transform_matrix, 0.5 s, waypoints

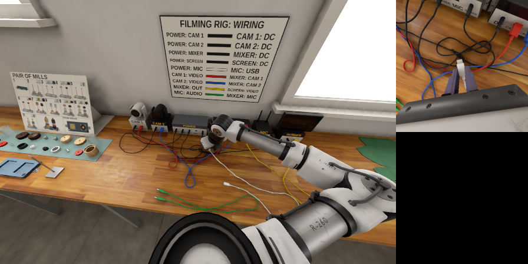R 677 5 936, 29 18 -94, 57 -82 2, 15. Base. Camera 251 10 1462, 71 8 -70, 12 -99 0
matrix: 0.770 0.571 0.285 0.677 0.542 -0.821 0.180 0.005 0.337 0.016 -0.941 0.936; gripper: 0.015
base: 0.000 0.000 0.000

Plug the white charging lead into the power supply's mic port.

matrix: 0.930 0.046 0.365 0.764 0.048 -0.999 0.004 0.093 0.365 0.014 -0.931 0.928; gripper: 0.000
